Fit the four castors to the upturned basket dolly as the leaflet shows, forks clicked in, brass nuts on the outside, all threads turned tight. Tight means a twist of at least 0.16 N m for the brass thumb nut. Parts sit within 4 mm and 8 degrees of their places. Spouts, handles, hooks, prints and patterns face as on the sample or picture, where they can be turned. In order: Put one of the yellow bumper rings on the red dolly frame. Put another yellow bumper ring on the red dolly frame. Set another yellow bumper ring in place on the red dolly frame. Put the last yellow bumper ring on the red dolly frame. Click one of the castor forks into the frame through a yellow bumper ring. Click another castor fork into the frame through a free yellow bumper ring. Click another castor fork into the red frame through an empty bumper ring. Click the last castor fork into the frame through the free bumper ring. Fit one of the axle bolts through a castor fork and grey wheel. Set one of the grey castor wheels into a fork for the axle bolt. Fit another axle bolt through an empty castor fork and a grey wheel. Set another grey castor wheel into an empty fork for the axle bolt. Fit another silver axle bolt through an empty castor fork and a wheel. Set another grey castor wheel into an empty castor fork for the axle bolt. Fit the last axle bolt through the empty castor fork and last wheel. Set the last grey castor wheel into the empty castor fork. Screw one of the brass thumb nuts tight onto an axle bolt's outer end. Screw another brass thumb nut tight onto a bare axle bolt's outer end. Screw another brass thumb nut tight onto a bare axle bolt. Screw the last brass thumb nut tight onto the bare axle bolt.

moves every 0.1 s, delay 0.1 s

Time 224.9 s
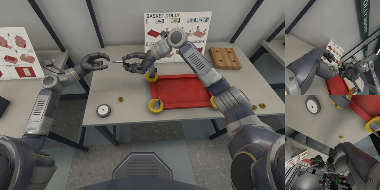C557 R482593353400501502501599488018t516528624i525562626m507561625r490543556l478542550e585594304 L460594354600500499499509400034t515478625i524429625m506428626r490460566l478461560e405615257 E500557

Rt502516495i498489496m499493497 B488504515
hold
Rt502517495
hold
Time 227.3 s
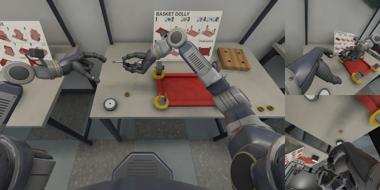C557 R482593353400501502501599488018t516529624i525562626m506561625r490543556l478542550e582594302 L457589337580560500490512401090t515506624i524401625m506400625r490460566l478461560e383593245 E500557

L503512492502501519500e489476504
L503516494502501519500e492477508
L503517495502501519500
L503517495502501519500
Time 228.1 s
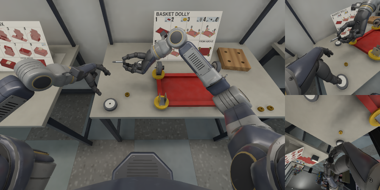C557 R482593353400501502501599488018t516529624i525562626m506561625r490543556l478542550e582594302 L457604332534594503481510402090t515506624i524401625m506400625r490460566l478461560e376574252 E500557

L503518495503500519500e503487527
L504518495503501519500e505487531
L504519495502501519500
L503520495502501519500
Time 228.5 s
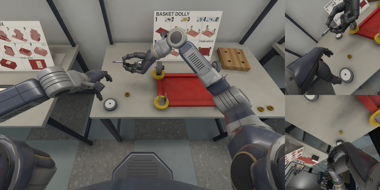C557 R482593353400501502501599488018t516529624i525562626m506561625r490543556l478542550e582594302 L457613330506600507478508403090t515506624i524401625m506400625r490460566l478461560e377568263 E500557

L503519495502501519500
L503519495502501520500
L503520495502500520500
L503521495502500519500
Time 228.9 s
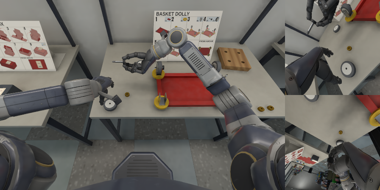C557 R482593353400501502501599488018t516529624i525562626m506561625r490543556l478542550e582594302 L457622329477597510475504403090t515506624i524401625m506400625r490460566l478461560e384567279 E500557

L503522495502501517500
L502521495502501514500e524505527
L501520496502500511500
L501516497501500506500
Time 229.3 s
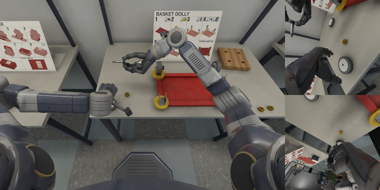C557 R482593353400501502501599488018t516529624i525562626m506561625r490543556l478542550e582594302 L457631327455588513474501404090t515506624i524401625m506400625r490460566l478461560e394569293 E500557

L501511498
L500505499500500501500
hold
hold
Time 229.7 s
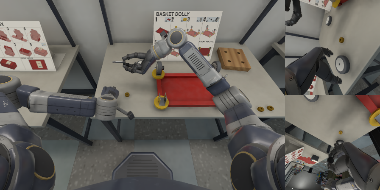C557 R482593353400501502501599488018t516529624i525562626m506561625r490543556l478542550e582594302 L457635327451586513474500404090t515506624i524401625m506400625r490460566l478461560e398572296 E500557

hold
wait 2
L500504499
L500510500
L500516500
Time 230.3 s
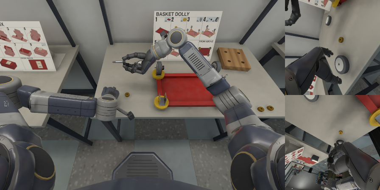C557 R482593353400501502501599488018t516529624i525562626m506561625r490543556l478542550e582594302 L457636327451586513474500404090t515506624i524401625m506400625r490460566l478461560e398573296 E500557

L500519500
L500516500500500499500e502505500
Rt502520494i497486495 L500512499
hold
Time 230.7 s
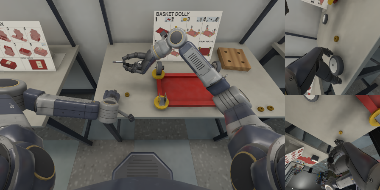C557 R482593353400501502501599488018t516529624i525562626m506561625r490543556l478542550e582594302 L457644327452587513474500404090t515506624i524401625m506400625r490460566l478461560e399576296 E500557

L501501499
hold
Lt500494500i500505500m500505500
hold
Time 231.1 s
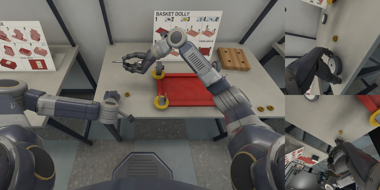C557 R482593353400501502500599488018t515528624i525561626m506561625r490543556l478542550e582594302 L457645327452587513474500404090t515505624i524401625m506401625r490460566l478461560e399576296 E500557

Lt500494500i500504500m500505500
Lt500495500i500504500m500505500
Lt500494500i500505500m500505500
Lt500494500m500505500
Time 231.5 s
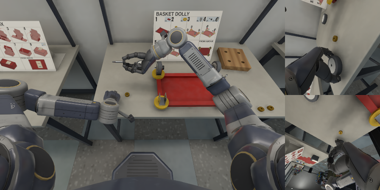C557 R482593353400501502501599488018t515528624i525561626m506561625r490543556l478542550e582594302 L457645327452587513474500404075t515498624i524407626m506407625r490460566l478461560e399576296 E500557

Lt500495500i500504500m500505500
Lt500499500i500501500m500501500
Lt500493500i500503500m500503500r500500499l501500499
Lt500487500i500505500m500505499r500500497l501500497
Lt500483500i500507501m500507500
Lt500485500r500500497
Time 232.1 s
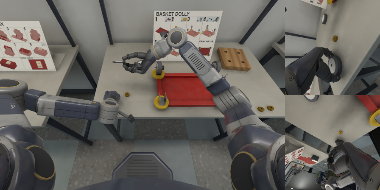C557 R482593353400501502500599488018t515528624i525561626m506561625r490543556l478542550e582594302 L457645327452587513474500404069t515494624i524410625m506410625r490460564l479461558e399576296 E500557

Lt501484499i499509500m500509499r500500497l501499497
L500500499
Lr500500497
Lr500499497l500500498
hold
R503498498501500500500 L500498499i500508500r500499497l500500498
R508497496502500500500 L500495499
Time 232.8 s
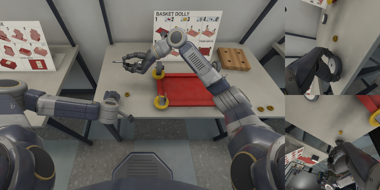C557 R482593353400501502500599488018t515528624i525561626m506561625r490543556l478542550e582594302 L457645327452587513474500404068t515494624i523411625m506411625r490460559l479460553e399576296 E500557

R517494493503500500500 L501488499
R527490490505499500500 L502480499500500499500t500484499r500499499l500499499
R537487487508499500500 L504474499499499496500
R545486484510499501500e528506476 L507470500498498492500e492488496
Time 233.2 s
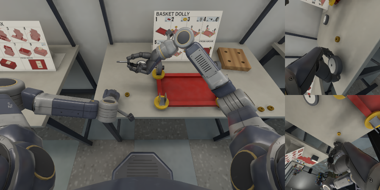C557 R489591351400501502501600492018t515528624i525561626m506561625r490543556l478542550e587595298 L457640327453587513474500404068t516494624i524411625m506411625r490459557l479460552e398574296 E500557

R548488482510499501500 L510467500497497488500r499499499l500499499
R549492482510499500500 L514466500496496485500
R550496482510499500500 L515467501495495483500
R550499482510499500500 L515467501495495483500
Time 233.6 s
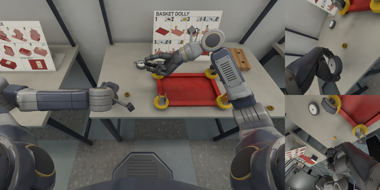C557 R509586344400500501500600507018t515528624i525561626m506561625r490543556l478542550e598599286 L462626327468594507478500402068t515494624i524411625m506411625r490458556l478458551e394571293 E500557

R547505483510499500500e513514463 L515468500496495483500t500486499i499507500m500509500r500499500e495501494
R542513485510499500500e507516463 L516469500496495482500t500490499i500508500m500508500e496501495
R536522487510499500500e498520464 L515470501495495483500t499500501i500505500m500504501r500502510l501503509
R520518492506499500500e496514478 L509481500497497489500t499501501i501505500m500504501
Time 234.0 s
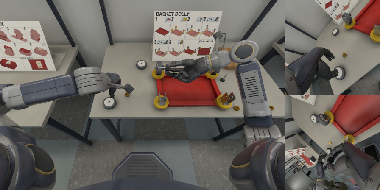C557 R530588337400500501500597523018t515528624i525561626m506561625r490543556l478542550e603606270 L470613328494600499485498401038t516475623i523422625m506422624r490457556l478458551e391571290 E500557

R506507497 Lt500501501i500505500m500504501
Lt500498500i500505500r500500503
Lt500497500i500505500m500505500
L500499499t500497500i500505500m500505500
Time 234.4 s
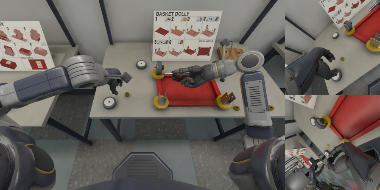C557 R536593335400500500499596528018t515528624i525561626m506561625r490543556l478542550e603610264 L473608328504600496487497401032t515475624i524428625m506428625r490460566l479461560e391572289 E500557

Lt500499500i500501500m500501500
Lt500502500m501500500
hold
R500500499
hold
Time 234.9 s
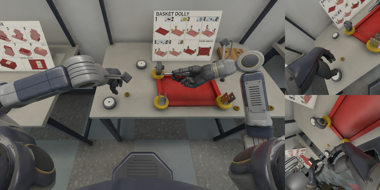C557 R535593335400500500500596528018t515528624i525561626m506561625r490543556l478542550e603610264 L473608328504600496487497401029t515475624i524431625m507430625r490460566l479461560e391572289 E500557

hold
L498502499500500501500t500502500i500498500m500498500
L497504499501501503500t500511500i500490500m500490500
L494508499502502506500t500519500i500482500m500482500
L491512499502503509500t500525500i500476500m499476500
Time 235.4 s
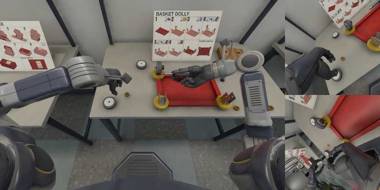C557 R536593335400500500500596528018t515528624i525561626m506561625r490543556l478542550e603610264 L472609328501600497487497401035t515478624i524428625m507428625r490460566l479461560e391572289 E500557

L489516500503503512500t500521500i500479500m499479500
L487518500504503513500
L486519500504504514500t500506500
L486519500504504514500e504493506
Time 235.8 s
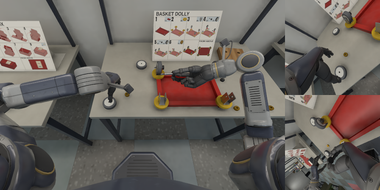C557 R536593335400500500500596528018t515528624i525561626m506561625r490543556l478542550e603610264 L467615328485599501483499401087t515504624i524401626m506402626r490460566l479461560e392570290 E500557

L486520500504504514500e505493507
L487520500504504514500e506496508
L488521500503503513500e508499509
L488521500503503512500
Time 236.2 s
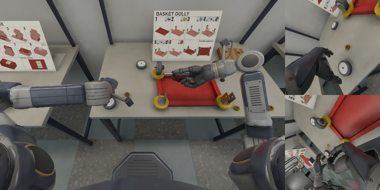C557 R536593335400500500500596528018t515528624i525561626m506561625r490543556l478542550e603610264 L460624329465593508477500403091t515506624i524400626m506400626r490460566l479461560e393568293 E500557

L491520499503502509500
Rt503521493m500493497 L494517499502501506500
L498512499
L500507499
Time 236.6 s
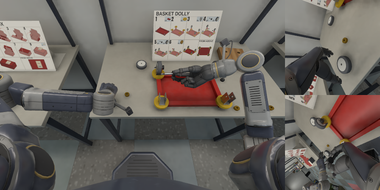C557 R536593335400500500500596528018t515528624i525561626m506561625r490543556l478542550e603610264 L455632330452587513474500403090t515506625i524400626m506400626r490460566l479461560e396569296 E500557

L500504499
hold
hold
hold
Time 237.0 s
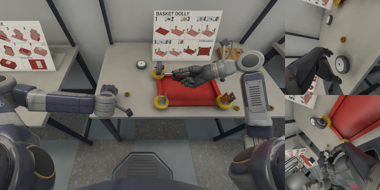C557 R536593335400500500500596528018t515529624i525561626m507561625r490543556l478542550e603610264 L455635330452587513474500403090t515506625i524400626m506400626r490460566l479461560e397571296 E500557

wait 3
L499504499
L499509500500501500500
L500515500e502504501
L500518500
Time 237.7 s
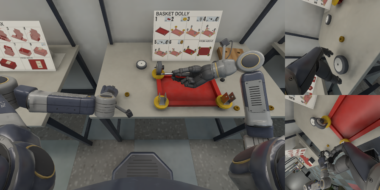C557 R536593335400500500500596528018t515529624i525561626m507561625r490543556l478542550e603610264 L455637330452587513473500404090t515506625i524400626m506400626r490460566l479461560e396572295 E500557

L500517499
L499512499
L499506499
hold
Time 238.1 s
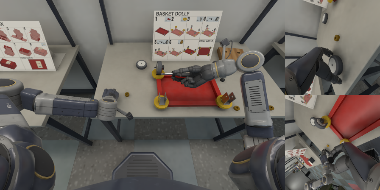C557 R536593335400500500500596528018t515529624i525561626m507561625r490543556l478542550e603610264 L455644330452586514473500404090t515506625i524400626m506400626r490460566l479461560e398575296 E500557

Rt504520493i496485494 L500500499
Lt500496500i500504500m500503500
Lm500504500
Lt500496500i500504500m500504500
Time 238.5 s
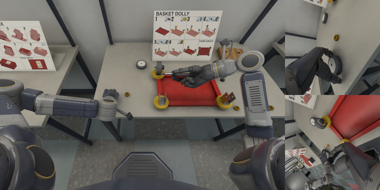C557 R536593335400500500500596528018t516528624i523562626m507561625r490543556l478542550e603610264 L455644330452587514473500404086t515504625i524403626m506402626r490460566l479461560e398575295 E500557

Lt500496500i500504500m500504500
Lt500496500i500504500m500504500
Lt500496500i500504500m500504500
Rt502521494i498486495 Lt500497500i500504500m500505500
Lt500497500i500504500m501505500
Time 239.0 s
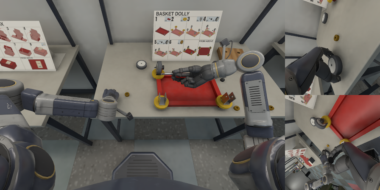C557 R536593335400500500500596528018t516528624i523562626m507561625r490543556l478542550e603610264 L455644330452587514473500404075t515498625i523408626m506407626r490460566l479461560e398575295 E500557

Lt500497500i500504500m501505500
Lt500501500i501500500m500500499
Lt500495500i500502500m500502499r500500499l500500499
Lt500489500i500504500m500504499r500500497l500500498
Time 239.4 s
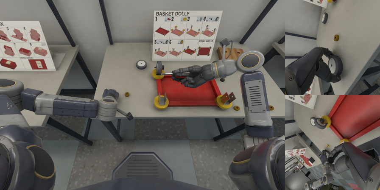C557 R536593335400500500500596528018t515528624i524562626m507561625r490543556l478542550e603610264 L455644330452587514473500404072t515497625i524410625m506411625r490460566l479461560e398575295 E500557

Lt501484500i500507500m500507500l501500497
Lt501486500r500500497
Lt501485499i500509500m500509499r500500497l501499497
hold
Lr500500497l501500498
R500499498 L500499499t500485500r500499497l500500498
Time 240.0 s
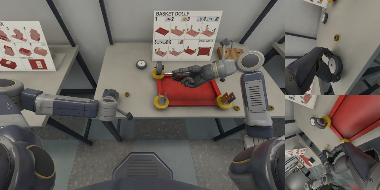C557 R536593335400500500500596528018t515528624i524562626m507561625r490543556l478542550e603610264 L455644330452587514473500404069t516495624i524411625m506412625r490460561l479460555e398575295 E500557

R504496497501500500500 L500496499
R509494496502500500500 L500492499r500499497l500500498
R517494493504500500500 L500484499499500499500
R524498491505499500500 L502477500499499497500r500499498l500499498e496488499
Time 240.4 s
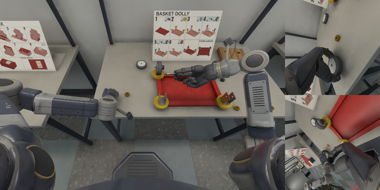C557 R538592334400500500500596529018t515528624i524562626m507561625r490543556l478542550e603610263 L455642330452587513473500404069t516495624i524411625m507412625r490459558l479460553e397574295 E500557

R525509490506499500500 L506471500499498494500e494487498
R523523491507499500500 L509468499498497491500e493491495
R517536493507499500500 L512467499497496487500m499508500r500499499l500499499e490493492
R511545495507499500500 L514467500496496484500e492496491
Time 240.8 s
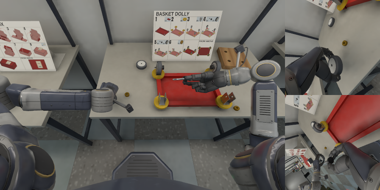C557 R549598331400500498499592539018t515528624i524562626m507561625r490543556l478542550e601614255 L459630330462592509477500403069t515495624i524411625m507412625r490458557l478459551e394570294 E500557

R507549497507500500500 L515467500495495482500e493498491
R505548497507500499500 L516467500495495482500
R502542497505499499500 L516467500496495482500
R499533497504499499500 L516468500496495482500
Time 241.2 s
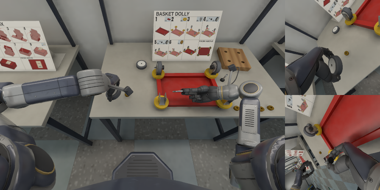C557 R552619329400499498499588548018t515528624i524562626m507561625r490543556l478542550e590622246 L467616330487599501483498401069t515496624i524412625m506412625r490457556l478459551e391569290 E500557

R498521498t501521493m500494498 L516469500495495483500
R498511499 L517472500495495483500e501505500
R499505499 L521478499495495482500e504508502
Rt502514496i498490497m500496499 L525485499496495482500e507513504
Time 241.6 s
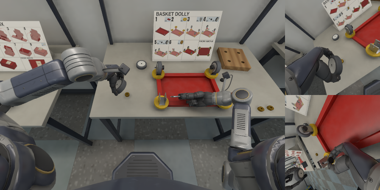C557 R551628329400500497499587550018t514529624i524562626m507562625r490543556l478542550e584625243 L475603330514599493490495401069t515496624i524412625m506412625r490457556l478459551e391571289 E500557

Rt503514496 L530492499496495482500e510518506
Rt504514496m499495498 L532497499495495482500e513521506
L533499498495495482500e515522505
L534501498496495482500e515524503
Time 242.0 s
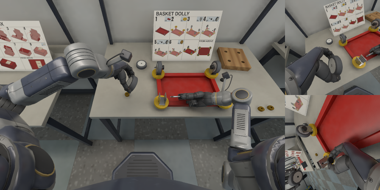C557 R551628329400500497499587550018t514529624i523562626m506562626r490543556l478542550e584626243 L490600329540591488496489401069t515496624i524412625m506412625r490457556l478459551e395578291 E500557

L534503498496495482500
L533505498495495482500
L533507497495494482500
L533510497496494483500e517531492
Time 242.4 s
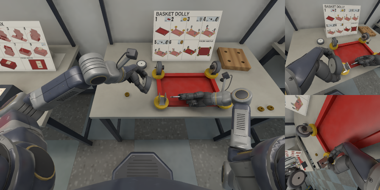C557 R551628329400500497499587550018t515529624i523562626m506562626r490543556l478542550e584625243 L504601329561578486499484401069t515496624i524412625m506412626r490457556l478459551e402590292 E500557

L532512498496495483500e517532488
L530514498496496483500e518533484
L525515498497496486500e516530482
L519513498498497489500e513523483
